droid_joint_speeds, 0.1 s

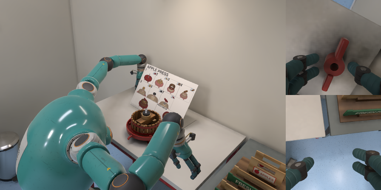R joints 143 104 -97 129 99 -86 115, 432 -320 178, 31 -6 -95, 45 -87 20, 59, tips 0 -39 145, 12 37 146, -12 38 146. L joints 93 91 -82 50 108 -83 -147, 490 657 25, -1 1 -100, 58 81 0, 43, tips 0 31 146, 12 -30 147, -12 -30 147. Torso joints 400. Base. Camera 81 -932 882, 23 84 -49, 97 -24 4

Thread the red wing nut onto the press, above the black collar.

[0.01, 0.01, 0.01, 0.02, 0.00, -0.01, 0.01, 0.52, 0.000, 0.000, 0.000, 0.000, 0.000, 0.000, 0.000, 0.000, 0.000, -0.01, 0.00, 0.00, -0.02, 0.01, -0.01, -0.03, 0.66, 0.000, 0.000, 0.000, 0.000, 0.000, 0.000, 0.000, 0.000, 0.000, 0.000, 0.000, 0.000, 0.00]
